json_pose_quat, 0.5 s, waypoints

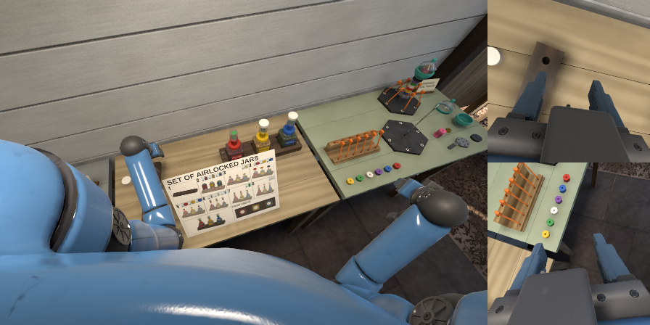R 447 -428 317, 58 -34 -74, -52 -86 -1, 68. L 449 506 157, 35 25 -90, 58 -81 0, 62. Base. Camera 95 16 887, 49 12 -86, 24 -97 0
{"right": {"position": [0.447, -0.428, 0.317], "rotation": [0.090, 0.899, -0.252, 0.347], "gripper": 0.068}, "left": {"position": [0.449, 0.506, 0.157], "rotation": [0.066, -0.928, -0.298, -0.212], "gripper": 0.062}, "base": [0.000, 0.000, 0.000]}

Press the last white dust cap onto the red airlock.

{"right": {"position": [0.447, -0.428, 0.316]}, "left": {"position": [0.363, 0.667, 0.066], "rotation": [0.101, -0.872, -0.436, -0.199]}}
